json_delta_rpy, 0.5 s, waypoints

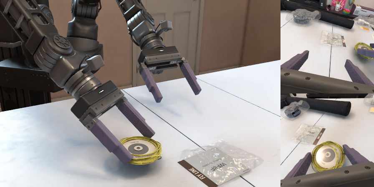R 549 -596 51, 76 -13 -64, -18 -98 0, 94. L 593 -371 85, 57 -61 -56, -73 -68 0, 110. Camera 708 -1130 388, -26 89 -37, 96 28 1

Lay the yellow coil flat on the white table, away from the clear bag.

{"right": {"position": {"x": -13.5, "y": 8.5, "z": 1.9}, "grip": 0.85}, "left": {"position": {"x": -0.1, "y": 0.0, "z": 0.0}}}
